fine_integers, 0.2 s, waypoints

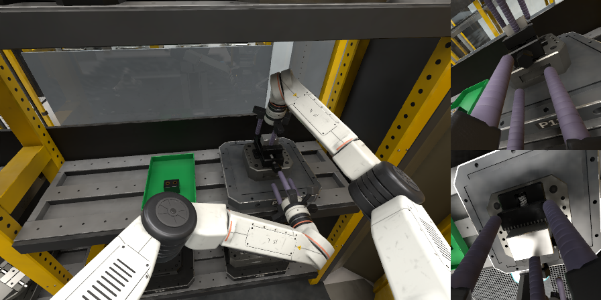R 827 -274 200, 26 0 -97, 49 -86 13, 71. L 635 -274 143, 100 0 0, 0 -97 -25, 53. Camera 140 -4 704, 77 -11 -63, -14 -99 1
82736,-27444,19994,29438,8014,3916,7063,63487,-27407,14252,-20915,2705,-20834,5287

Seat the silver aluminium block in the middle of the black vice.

82756,-27436,19540,29432,8022,3912,6133,63473,-27394,14264,-20911,2699,-20834,5287
